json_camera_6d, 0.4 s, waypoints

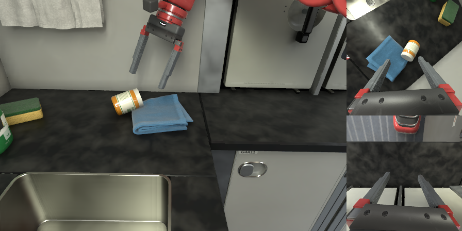R 448 -139 526, -2 85 52, -100 -7 6, 80. L -64 -99 573, -38 87 32, -82 -48 31, 80. Camera 324, 3 -85 -53
{"right": {"position": [0.448, -0.139, 0.526], "rotation": [-0.088, 0.520, -0.850, -0.996, -0.067, 0.062], "gripper": 0.080}, "left": {"position": [-0.064, -0.099, 0.573], "rotation": [-0.418, 0.142, -0.897, -0.823, -0.477, 0.308], "gripper": 0.080}}

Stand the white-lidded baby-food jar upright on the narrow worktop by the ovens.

{"right": {"position": [0.448, -0.139, 0.526], "rotation": [-0.088, 0.519, -0.850, -0.996, -0.067, 0.062], "gripper": 0.080}, "left": {"position": [-0.098, -0.097, 0.570], "rotation": [-0.618, -0.282, -0.734, -0.524, -0.547, 0.652], "gripper": 0.080}}
